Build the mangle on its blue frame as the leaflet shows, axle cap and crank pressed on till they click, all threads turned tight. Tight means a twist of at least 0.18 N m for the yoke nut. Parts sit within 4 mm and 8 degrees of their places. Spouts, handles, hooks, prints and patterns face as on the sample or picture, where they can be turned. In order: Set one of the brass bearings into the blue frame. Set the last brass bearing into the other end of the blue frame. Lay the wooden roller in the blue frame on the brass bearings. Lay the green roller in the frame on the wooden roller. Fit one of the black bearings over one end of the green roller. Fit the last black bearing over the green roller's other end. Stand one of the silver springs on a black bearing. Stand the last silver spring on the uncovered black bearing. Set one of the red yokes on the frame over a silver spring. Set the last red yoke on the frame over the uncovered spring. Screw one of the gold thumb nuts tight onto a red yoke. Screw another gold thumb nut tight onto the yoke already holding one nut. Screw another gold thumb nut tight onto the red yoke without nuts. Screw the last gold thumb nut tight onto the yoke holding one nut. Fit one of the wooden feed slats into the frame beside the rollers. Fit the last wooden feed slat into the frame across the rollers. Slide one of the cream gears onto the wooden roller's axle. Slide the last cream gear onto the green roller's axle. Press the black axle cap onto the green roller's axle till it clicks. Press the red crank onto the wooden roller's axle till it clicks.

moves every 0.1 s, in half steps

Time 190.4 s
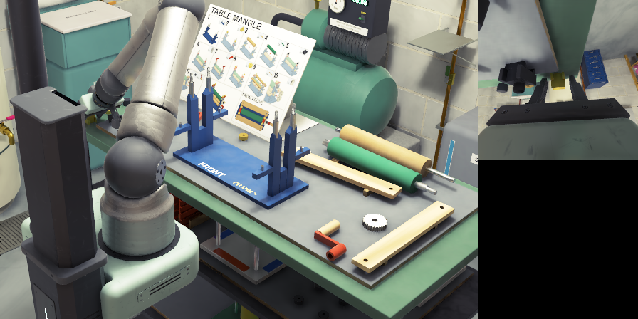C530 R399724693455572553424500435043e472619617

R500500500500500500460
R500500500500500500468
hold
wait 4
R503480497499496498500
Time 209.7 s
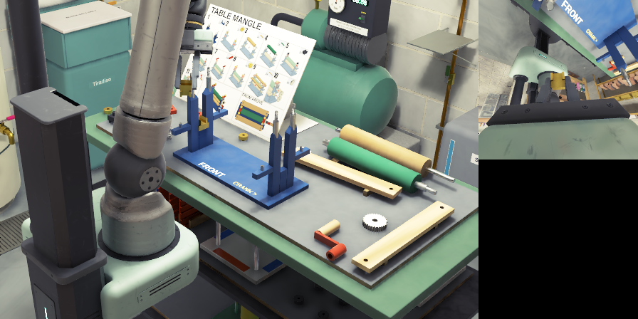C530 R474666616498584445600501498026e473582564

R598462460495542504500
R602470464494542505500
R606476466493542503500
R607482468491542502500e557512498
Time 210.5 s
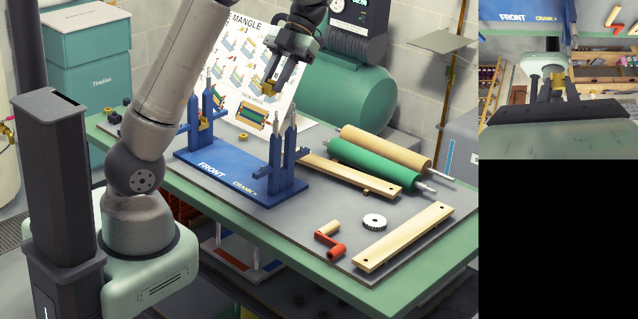C530 R520658602458575449579502438026e494588561

R562546488490524503500
R527560496496512501500
R507566499
R500566500
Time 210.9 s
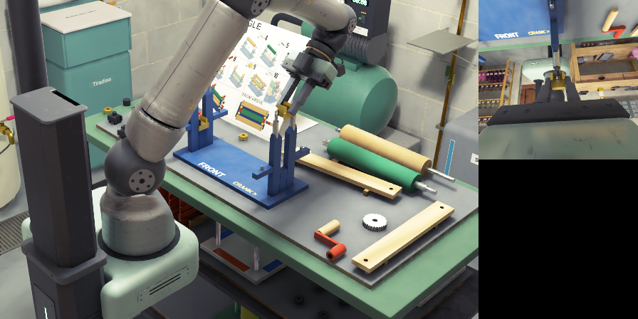C530 R529672600451572451571500429026e504595564

R500552500
R500536500
R500518500
hold
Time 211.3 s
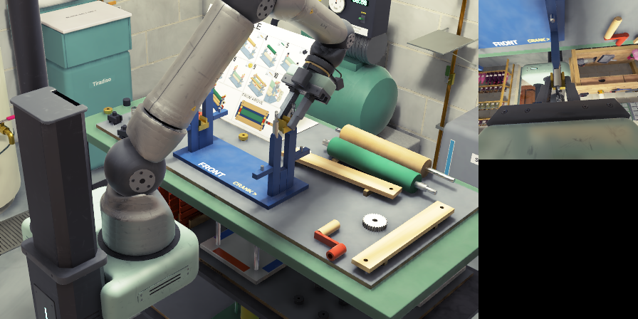C530 R529679600451572451571500429026e507597565

hold
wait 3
R500502500
R500506500
R498508501
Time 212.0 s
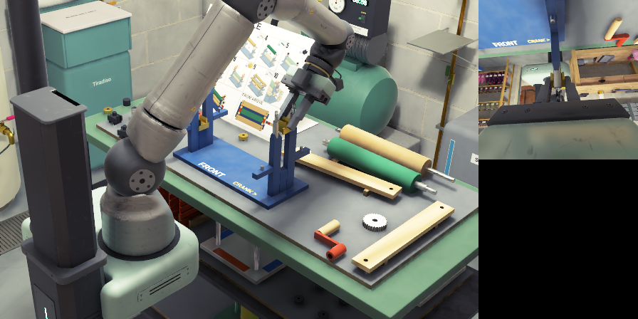C530 R529680600451572451571500429026e507597565

R498510501
R500510500
R502510499
R500510500
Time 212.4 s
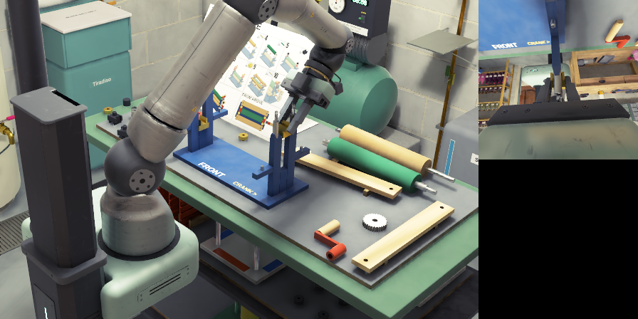C530 R529682600451572451571500429026e508597566

R500510500
R500508500
R500504500
hold
R500500500
hold
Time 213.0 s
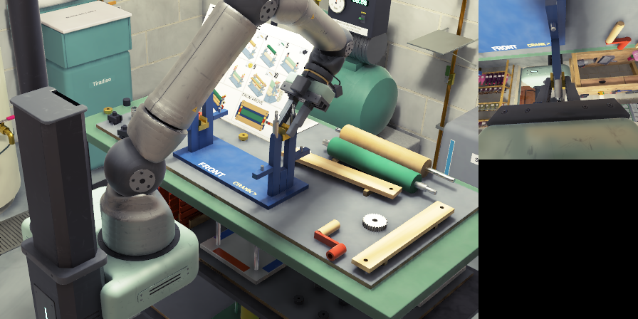C530 R529684600451572451571500429026e508598566

R500506500
R500522500
R500538500
R500548500
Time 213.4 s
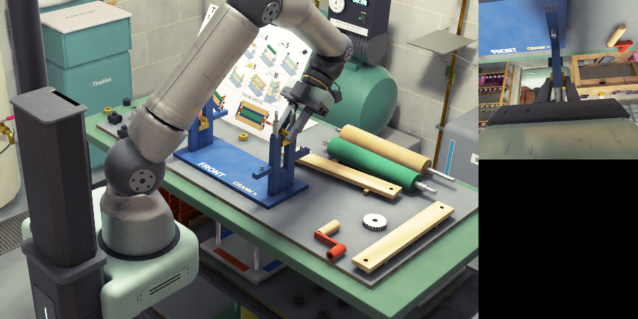C530 R529688600451572451571500429026e510600567

R500550500e522520505
R500550500e524522504
R500546500
R500538500
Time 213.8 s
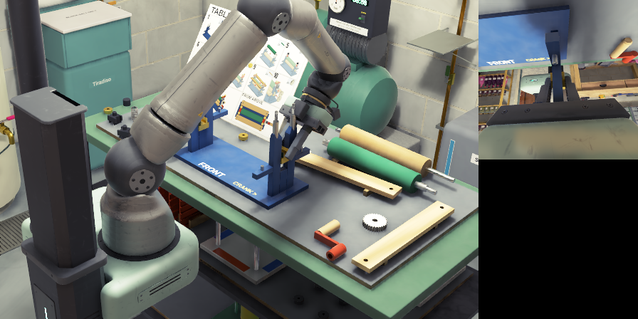C530 R529699600451572451571500429026e515604569

R500528500
R500520500
R500512500
R500506500
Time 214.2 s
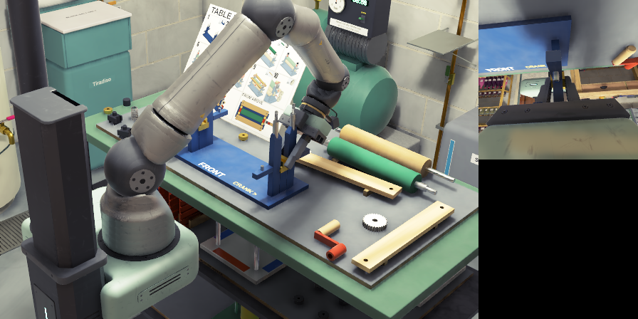C530 R529704600451572451571500429026e517606570

hold
hold
R500500500
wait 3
R500500500500500500511
hold
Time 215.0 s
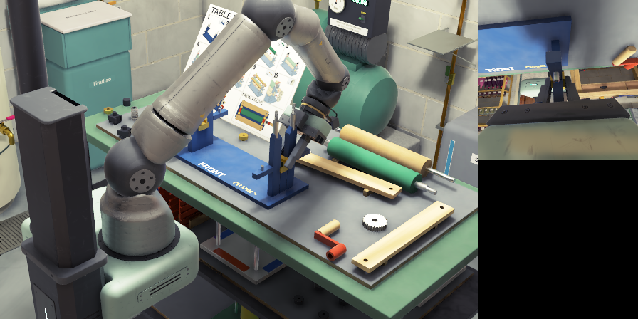C530 R529704600451572451571500429034e517606570

hold
hold
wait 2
R509488508500500500531
R519474518499502498500
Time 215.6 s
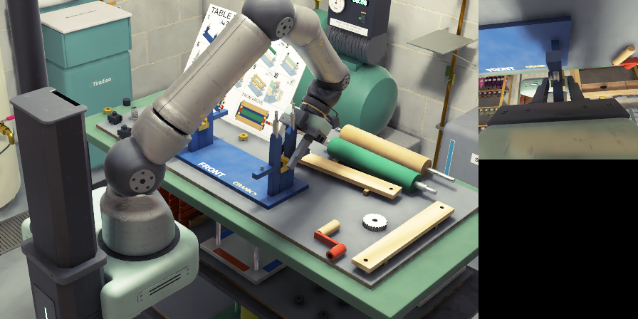C530 R530703601451572451571500429037e517606570

R527464527498508491500
R535458534499516483500
R551462544499530467500
R567470554499544454500
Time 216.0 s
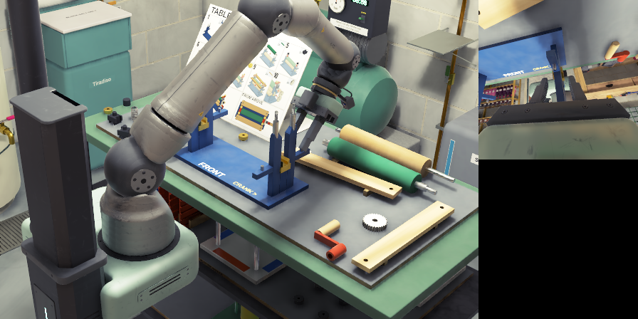C530 R536696607454577455563493423042e514605572

R576482562501552450500
R579494567504556451500
R581504569507558454500
R581508569509558457500
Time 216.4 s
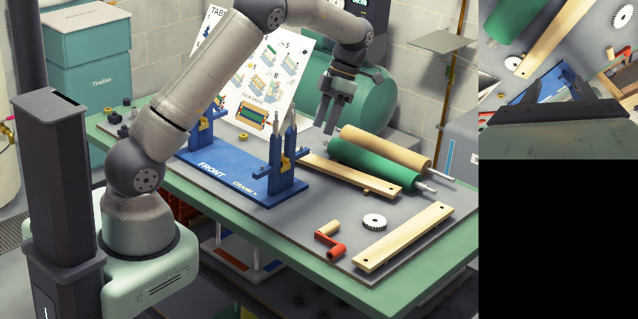C530 R555693623473593474515478404068e513606577

R582514567512560460500
R582520567516562462500e512522518
R582524567521562465500
R580526564523562468500
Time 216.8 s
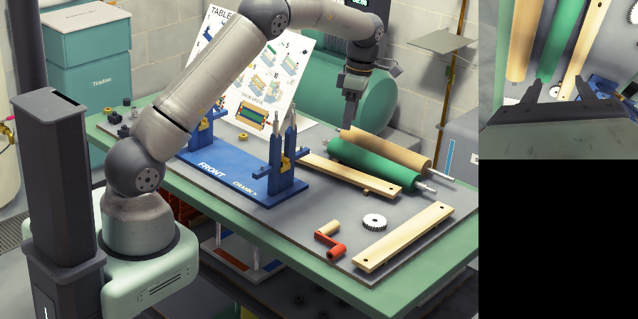C530 R573696638493600493465491407068e515611582

R572528561523558474500
R560528552522550480500
R544524536517536486500
R527516524512522490500
